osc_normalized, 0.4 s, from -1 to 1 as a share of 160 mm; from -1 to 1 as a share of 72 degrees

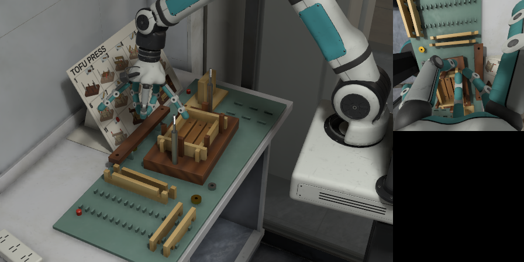R 616 27 991, 2 28 -96, 39 -89 -25, 19, tips 0 -18 146, 112 -36 129, 10 14 146, -10 14 147, -112 -36 129. Base. Camera 10 1234 1960, 28 -74 -61, -94 -35 0

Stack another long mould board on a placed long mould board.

[-0.114, 0.298, -0.342, 0.041, 0.122, -0.317, 0.76, 0.000, 0.000, 0.000, 0.000, 0.000, 0.000, 0.000, 0.000, 0.000, 0.000, 0.000, 0.000, 0.000, 0.000, 0.000, 0.000, 0.000, 0.000]
